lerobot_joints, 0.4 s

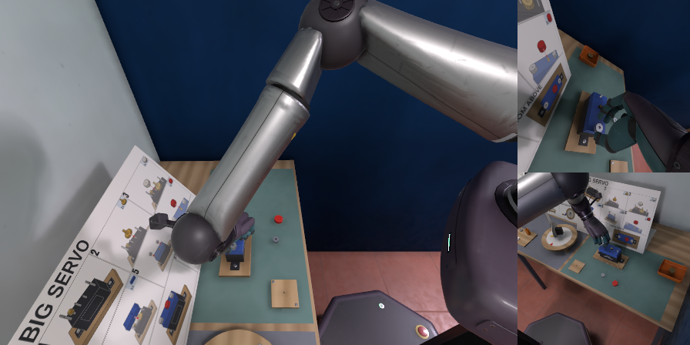R joints -4 78 49 87 90 -84 -23, 504 192 102, 0 0 -100, 36 -93 0, 23, tips 15 27 124, 24 65 125, 6 66 125, -10 40 66, -21 39 59. Torso joints 791. Base. Camera 257 384 616, 46 -57 -69, -79 -61 -3
{"j1.pos": -3.9, "j2.pos": 77.7, "j3.pos": 49.0, "j4.pos": 87.4, "j5.pos": 90.0, "j6.pos": -84.0, "j7.pos": -23.4, "grip.pos": 24, "thumb_x.pos": 14.9, "thumb_y.pos": 27.4, "thumb_z.pos": 124.4, "index_x.pos": 24.1, "index_y.pos": 65.5, "index_z.pos": 124.9, "middle_x.pos": 5.9, "middle_y.pos": 65.6, "middle_z.pos": 125.0, "ring_x.pos": -10.1, "ring_y.pos": 40.3, "ring_z.pos": 65.8, "little_x.pos": -21.4, "little_y.pos": 39.0, "little_z.pos": 59.5, "t1.pos": 791.3, "forward.pos": 0.0, "left.pos": 0.0, "turn_left.pos": 0.0}

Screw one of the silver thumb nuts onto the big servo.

{"j1.pos": 5.8, "j2.pos": 69.0, "j3.pos": 41.5, "j4.pos": 109.6, "j5.pos": 51.2, "j6.pos": -54.1, "j7.pos": -50.1, "grip.pos": 24, "thumb_x.pos": 14.8, "thumb_y.pos": 27.5, "thumb_z.pos": 124.4, "index_x.pos": 24.1, "index_y.pos": 65.0, "index_z.pos": 124.8, "middle_x.pos": 5.9, "middle_y.pos": 65.5, "middle_z.pos": 125.0, "ring_x.pos": -10.2, "ring_y.pos": 40.2, "ring_z.pos": 65.4, "little_x.pos": -21.1, "little_y.pos": 39.0, "little_z.pos": 59.5, "t1.pos": 792.0, "forward.pos": -0.1, "left.pos": 0.0, "turn_left.pos": 0.0}
